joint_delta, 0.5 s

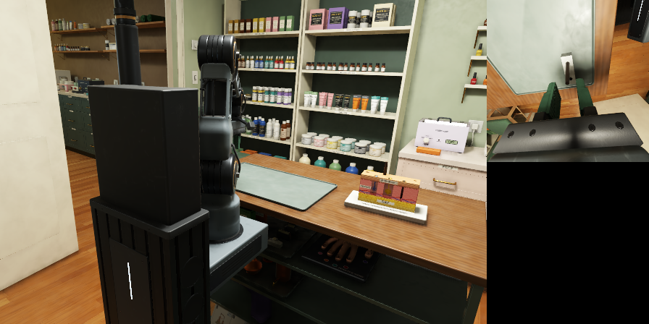R joints -29 5 114 1 61 120, 388 209 145, 1 0 -100, -100 3 -1, 29. Torso joints 430. Base. Camera -559 -492 432, 79 54 -28, 57 -82 3

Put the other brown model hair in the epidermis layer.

R500541536503427503500 B500500500
